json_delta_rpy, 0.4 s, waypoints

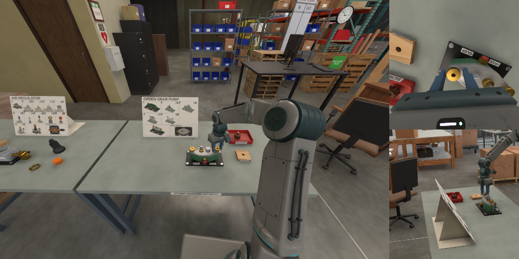R 572 81 89, 0 -2 -100, -52 86 -2, 41. Camera 10 159 649, 80 8 -60, 10 -99 0

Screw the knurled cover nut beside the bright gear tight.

{"arm": {"position": {"x": 0.7, "y": 0.1, "z": -0.9}, "rotation": {"roll": 0.4, "pitch": 1.3, "yaw": 49.9}}}
